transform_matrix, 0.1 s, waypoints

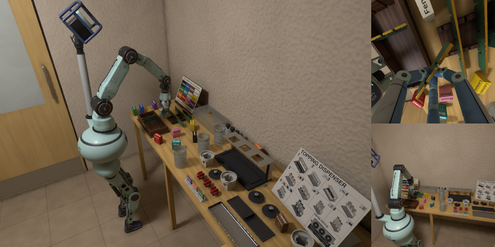R 471 66 145, -5 2 -100, 64 -77 -4, 1, tips 0 -13 146, 6 4 145, -5 4 146. Base. Camera -200 -1641 1130, 38 76 -53, 88 -47 -5
matrix: 0.765 0.642 -0.049 0.471 0.644 -0.765 0.017 0.066 -0.027 -0.045 -0.999 0.145; gripper: 0.001; thumb: 0.000 -0.013 0.146; index: 0.006 0.004 0.145; middle: -0.005 0.004 0.146
base: 0.000 0.000 0.000

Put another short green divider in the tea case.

matrix: 0.859 0.507 -0.066 0.440 0.509 -0.860 0.022 0.058 -0.045 -0.053 -0.998 0.144; thumb: 0.000 0.001 0.139; index: -0.009 -0.006 0.134; middle: 0.012 -0.007 0.133
